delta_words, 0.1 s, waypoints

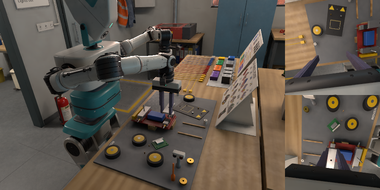R 91 533 851, 0 100 0, -90 0 44, 32. L 113 482 1147, 0 100 0, -44 0 -90, 116. Base. Camera 658, -2 46 89, 100 5 0

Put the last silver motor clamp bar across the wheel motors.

R down 7 tipaway 0 close 32 L left 1 B500500500
